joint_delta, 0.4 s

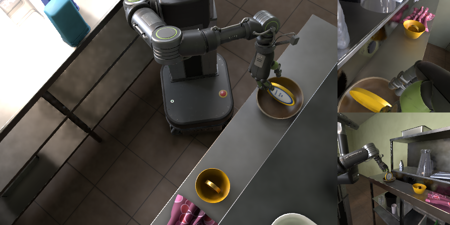R joints 117 -14 87 92 -95 -90 163, 350 258 143, 15 48 -86, 69 -68 -26, 33, tips 16 26 113, 26 75 114, 7 74 114, -12 46 63, -26 44 58. Torso joints 790. Camera 828 -2 1345, -33 -8 -94, 11 99 -12

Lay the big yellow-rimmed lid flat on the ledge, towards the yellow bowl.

R499486495485501501501501t500499500i500501500m500500499r500500500l500500500
